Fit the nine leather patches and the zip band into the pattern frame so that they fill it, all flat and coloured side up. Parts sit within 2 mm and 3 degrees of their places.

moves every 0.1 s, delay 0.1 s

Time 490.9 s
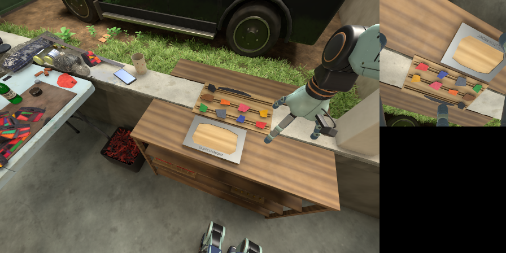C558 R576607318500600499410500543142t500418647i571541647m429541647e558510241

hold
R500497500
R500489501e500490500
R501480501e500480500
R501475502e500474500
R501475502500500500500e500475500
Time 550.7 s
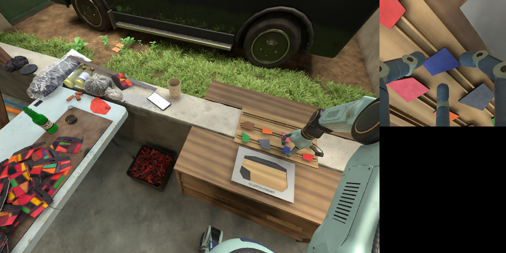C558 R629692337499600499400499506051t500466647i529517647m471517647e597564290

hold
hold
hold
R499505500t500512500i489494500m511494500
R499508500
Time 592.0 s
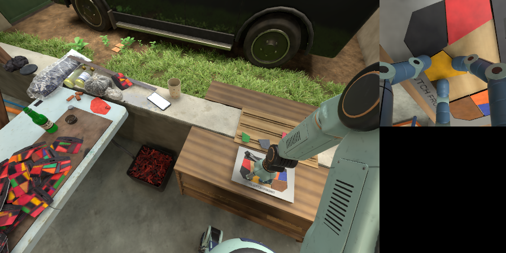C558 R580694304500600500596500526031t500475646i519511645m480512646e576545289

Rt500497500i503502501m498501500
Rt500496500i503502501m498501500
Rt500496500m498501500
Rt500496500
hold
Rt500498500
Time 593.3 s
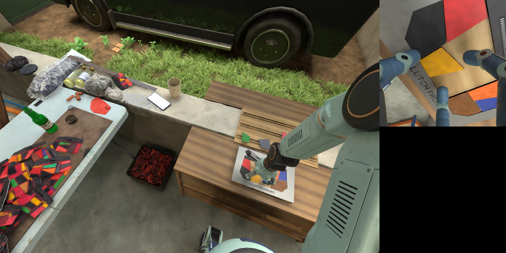C558 R581691305500600500596500527064t500459646i534519646m465519647e575543287

R516488531500495500500
R521493540500494500500
R524497547500493500500
R526499550500492500500
R526500549500491499500
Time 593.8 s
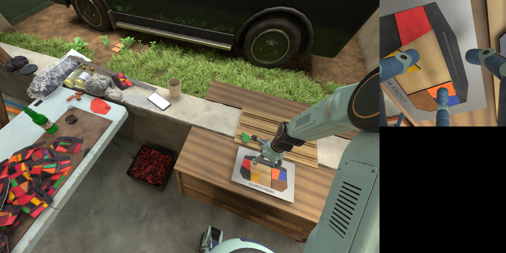C558 R590685323500600500593500537066t500459646i535520646m464520646e578544288

R523504544500492499500
R519509537501494500500
R514513528501496500500
R509515518501497499500
R505513509
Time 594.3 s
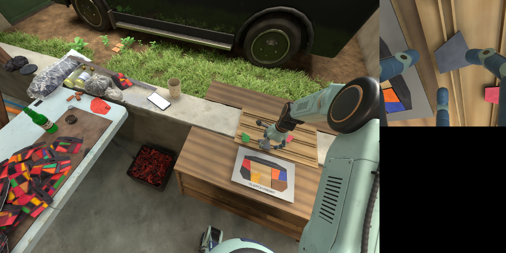C558 R602689345499600499588501548066t500459646i535520646m464520646e582558295

R502509503
R500504501
hold
hold
hold
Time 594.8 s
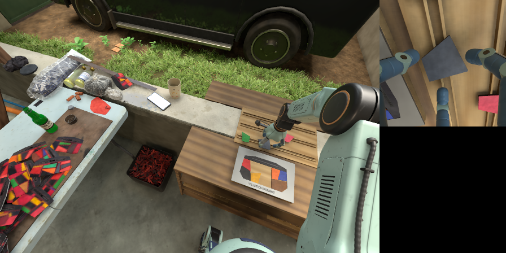C558 R603693348500600500587500550066t500459646i535520646m464520646e583563296

R500505500t500511500i490494500m510494500
R500509500
R500507499t500511500i490494500m510494500
Rt500501500i497498499m503498499
R500500500t500504499i494497498m506497498
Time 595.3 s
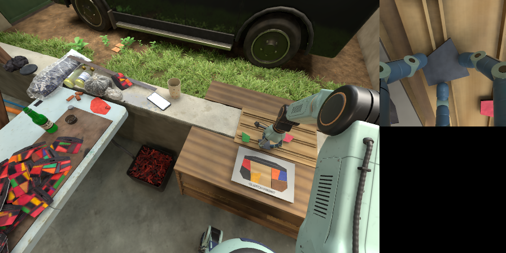C558 R603695347500600500587500550045t500470646i527515647m474515647e583565297

Rt500504499i494497498m506497498
hold
hold
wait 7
R500497500
R499493499500499500500
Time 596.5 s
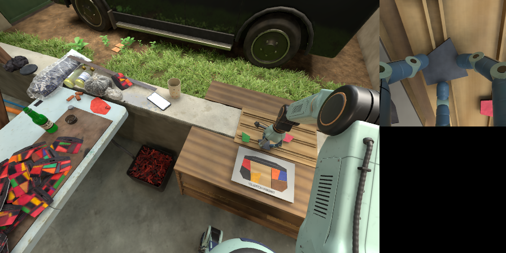C558 R603695348500600500587500550041t500471646i525514646m475514646e583565297

R498488496500496500500
R496485493500491500500
R492484488500484500500
R489487482499477500500
R486491477499470500500
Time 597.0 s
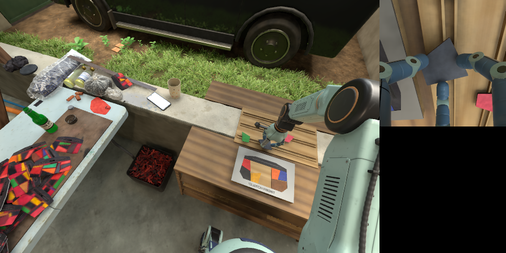C558 R601689344500600501579499561041t500471646i524514646m475514646e582557294

R484495473499465500500
R483497471500463500500
R483497470500462500500
R483497470499462500500
R483498471499464500500
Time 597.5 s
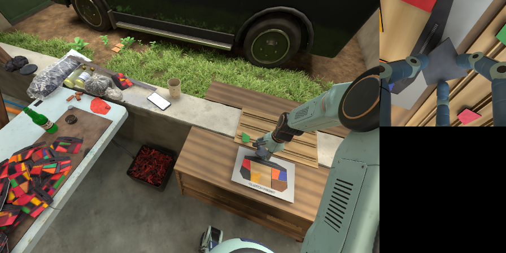C558 R592686330500600501525499597041t500471646i524513646m475514646e578547289

R485503474499467500500
R487507479500472500500
R491512484500480500500
R494514489499487500500
R497513494499493500500
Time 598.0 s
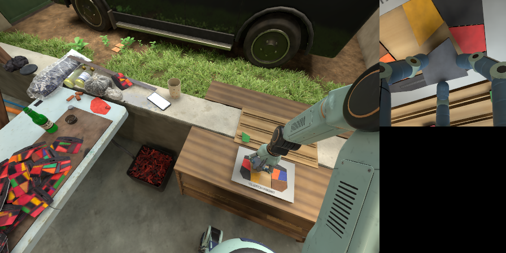C558 R585688317500600501470499595041t500471646i524514646m475514646e576544288

R499509498
R500505500
R500501501500500500500
hold
hold
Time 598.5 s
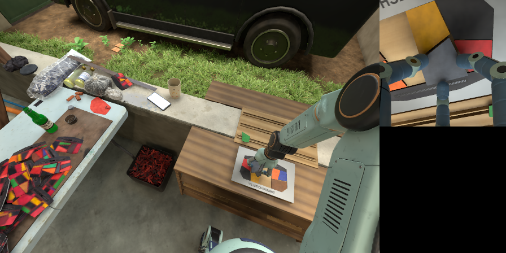C558 R584692315500600500463500593041t500471646i524513646m475514646e576547290

R499501500500501500500
R499503500500502500500
R499503500
R500503500
hold
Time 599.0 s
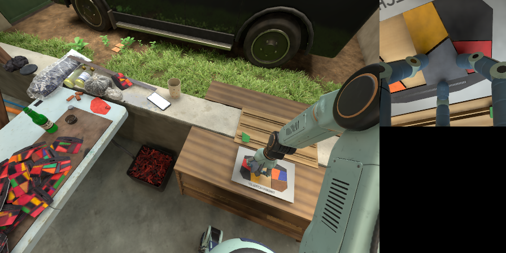C558 R584693315500600500465500594041t500471646i524513646m475514646e576547290

R500501500
hold
R499500501
hold
hold
hold
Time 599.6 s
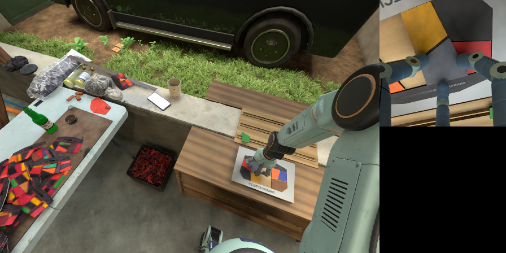C558 R583694316500600500465500594041t500471646i524513646m475514646e576548291

Rt500497500i501501500m499501500
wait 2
Rt500496500i502501500m498501500
Ri503502500m497501500
Rt500497501i503502501
Ri503502501m497501501
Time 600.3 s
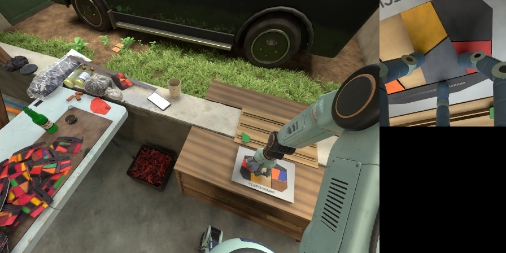C558 R583694316500600500465500594048t500466646i527515646m473516646e576548291

hold
hold
R500497500t500496500i506504500m495503500
R501493501m494504500
R506488504m495503500
R512485509i502501500
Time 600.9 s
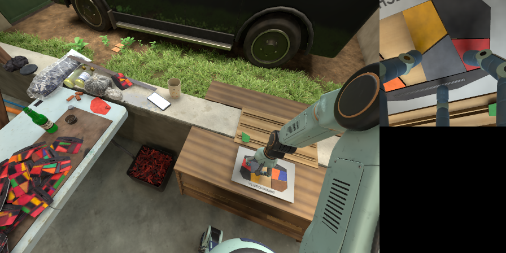C558 R584692316500600500465500594061t500462647i533519647m467519647e576547290

R521485517
R529489523
R538493530500499500500
R544497535
R547499538
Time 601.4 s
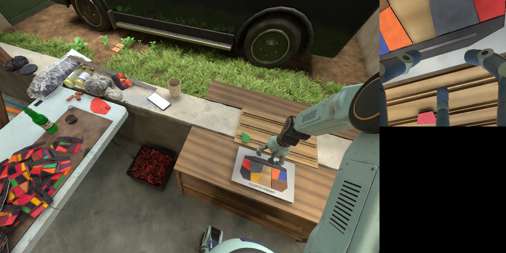C558 R597686326499600500465500593063t500461647i534520647m466520647e581547288

R547500538
R547500538501499499500
R546500536
R541504532
R535509528
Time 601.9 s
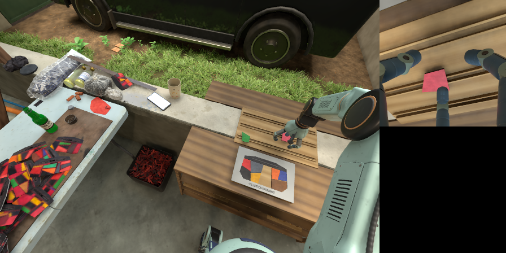C558 R623685347499600500463500593063t500461647i534520647m466520647e592563292

R525513521
R517515514501499499500
R509513507
R503509503
R500505501
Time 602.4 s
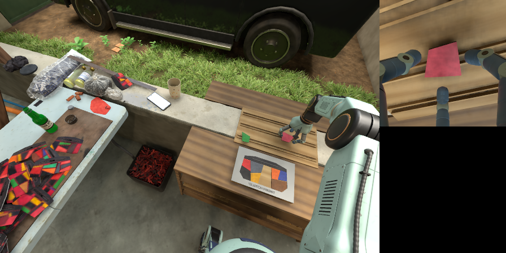C558 R636692357500600500463500593063t500461647i534520647m466520647e598581295

R499502500500500500500
hold
hold
R500505500t500506500i495497500m506497500
R500509500t500512500i490494500m511494500
R500506500500501500500t500512500i490494500m511494500
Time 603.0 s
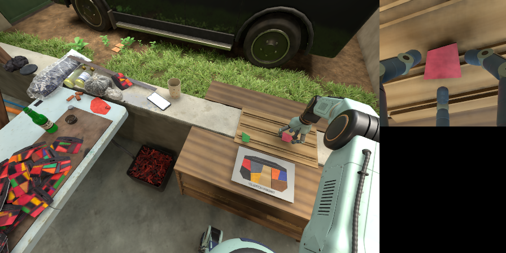C558 R635694357500600500463500593061t500462647i533519647m466519647e598582295

R500502500t500503499i497498499m503498499
Rt500505498i493496498m507496498
Rt500505498i493496498m507496498
hold
Ri495497499
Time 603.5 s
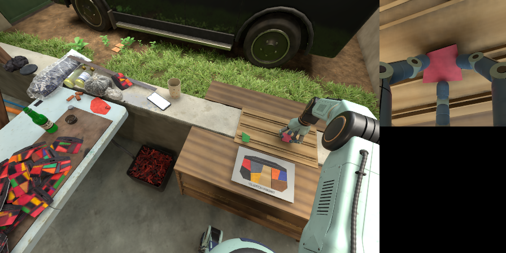C558 R635695357500600500463500593038t500473646i524514646m477514646e598584296

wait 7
R500497500
R499493499500499500500
R496487495500495500500
R491484489500491500500
R485484481500485500500
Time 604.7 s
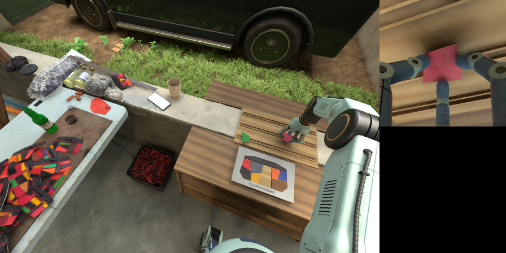C558 R635693356500600500462500593038t500473646i524514646m477513646e598580295

R479487473500478500500
R473492465499472500500
R469496459499467500500
R467497457499465500500
R466497455499464500500
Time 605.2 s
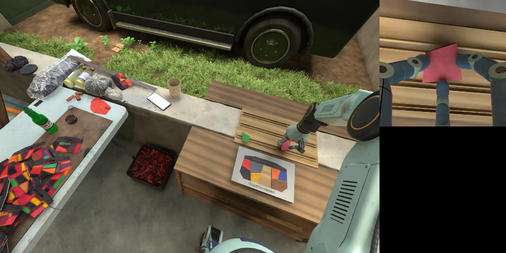C558 R622687340500600501424500565038t500473646i524514646m477513646e593559290

R466498455499464500500
R466498455499464500500
R466498456499465500500
R467499457499466500500
R471503461499469500500
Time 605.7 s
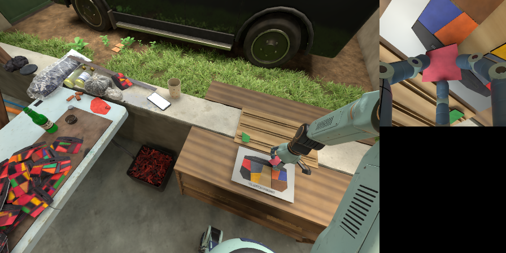C558 R603685315500600501400500503038t500473646i523514646m477513646e586543283

R475508468499474500500
R482512477499481500500
R488514484499487501500
R494513492499493501500
R498509497
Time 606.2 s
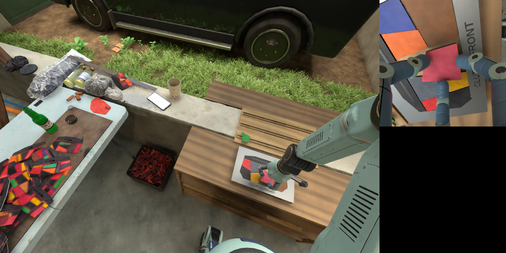C558 R591690299500600500409500459038t500473646i523514646m477513646e583542283

R499505499
hold
hold
hold
R500500501501499500500
R500501501501497500500
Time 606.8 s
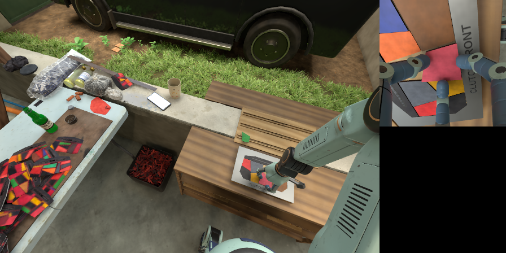C558 R590692299500600499409499458038t500473646i523514646m477513646e583544285

R500501501
R500501501
R500502501
R500502500
R500502500
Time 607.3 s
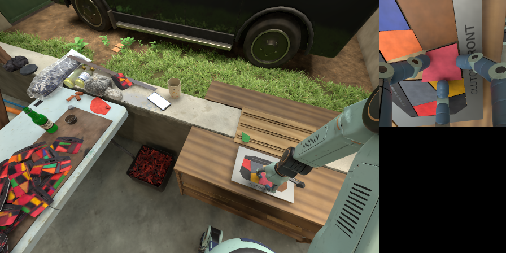C558 R590693299500600500411500455038t500473646i523514646m477513646e584545285

hold
R499501499
hold
hold
R499500498
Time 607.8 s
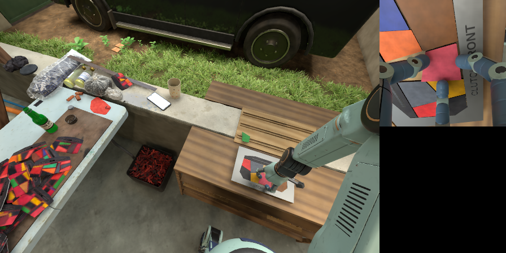C558 R590694299500600500411500455038t500473646i523514646m477513646e584545286

hold
hold
hold
Rt500498500i501501500m499501500
Rt500498499
hold
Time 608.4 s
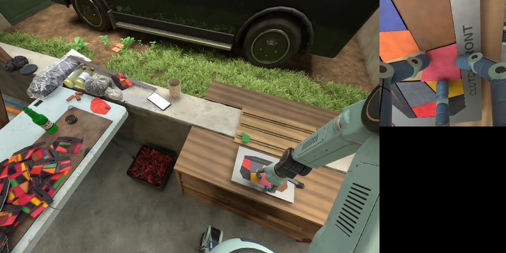C558 R590694299500600500411500455038t500473646i523514646m477512646e584545285

Rt500497500i502501500m498501500
Rt500496501
Rm498501500
Ri502501500m498501500
Ri502501500m498501500
Ri503501500m498501500
Ri502501500m498501500
Rm498501500
Rm498501500
